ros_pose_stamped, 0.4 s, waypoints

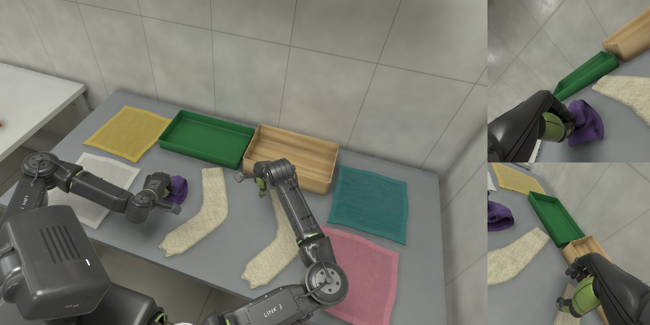R 579 -224 126, 0 1 -100, 88 47 1, 46, tips 15 16 125, 21 77 125, 4 78 125, -13 78 122, -27 80 109. L 513 85 56, 41 7 -91, -90 -16 -42, 0, tips 13 -42 123, 20 -51 126, 3 -50 126, -13 -47 122, -28 -49 109. Base. Camera -68 -357 972, 64 19 -74, 32 -95 3
right_pose: {position: {x: 0.5786, y: -0.2236, z: 0.1258}, orientation: {x: -0.516, y: -0.857, z: -0.005, w: 0.003}}
right_gripper: {position: 0.0462}
right_thumb: {thumb_x: 0.0152, thumb_y: 0.0163, thumb_z: 0.1245}
right_index: {index_x: 0.0207, index_y: 0.0775, index_z: 0.1251}
right_middle: {middle_x: 0.0040, middle_y: 0.0775, middle_z: 0.1251}
right_ring: {ring_x: -0.0126, ring_y: 0.0779, ring_z: 0.1219}
right_little: {little_x: -0.0274, little_y: 0.0800, little_z: 0.1089}
left_pose: {position: {x: 0.5127, y: 0.0850, z: 0.0557}, orientation: {x: -0.749, y: 0.627, z: -0.136, w: 0.163}}
left_gripper: {position: 0.0000}
left_thumb: {thumb_x: 0.0132, thumb_y: -0.0424, thumb_z: 0.1234}
left_index: {index_x: 0.0203, index_y: -0.0508, index_z: 0.1256}
left_middle: {middle_x: 0.0029, middle_y: -0.0498, middle_z: 0.1257}
left_ring: {ring_x: -0.0128, ring_y: -0.0470, ring_z: 0.1218}
left_little: {little_x: -0.0276, little_y: -0.0493, little_z: 0.1094}
base: {forward: 0.0000, left: 0.0000, turn_left: 0.000}

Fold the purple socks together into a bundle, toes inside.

right_pose: {position: {x: 0.5786, y: -0.2236, z: 0.1259}, orientation: {x: -0.516, y: -0.857, z: -0.005, w: 0.002}}
right_gripper: {position: 0.0461}
right_thumb: {thumb_x: 0.0153, thumb_y: 0.0164, thumb_z: 0.1244}
right_index: {index_x: 0.0206, index_y: 0.0775, index_z: 0.1251}
right_middle: {middle_x: 0.0040, middle_y: 0.0775, middle_z: 0.1249}
right_ring: {ring_x: -0.0127, ring_y: 0.0775, ring_z: 0.1218}
right_little: {little_x: -0.0276, little_y: 0.0802, little_z: 0.1093}
left_pose: {position: {x: 0.5115, y: 0.0840, z: 0.0516}, orientation: {x: -0.749, y: 0.627, z: -0.136, w: 0.163}}
left_thumb: {thumb_x: 0.0194, thumb_y: -0.0734, thumb_z: 0.1068}
left_index: {index_x: 0.0194, index_y: -0.0315, index_z: 0.1163}
left_middle: {middle_x: 0.0049, middle_y: -0.0390, middle_z: 0.1198}
left_little: {little_x: -0.0276, little_y: -0.0492, little_z: 0.1094}
base: {forward: 0.0000, left: 0.0001, turn_left: 0.000}
